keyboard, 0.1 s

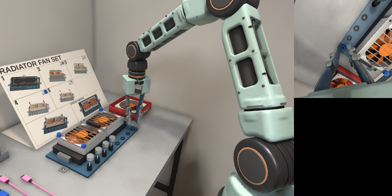R -16 442 750, 0 100 0, -92 0 -40, 25. Base. Camera 505, 4 42 91, 100 -9 0

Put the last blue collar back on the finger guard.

> f2
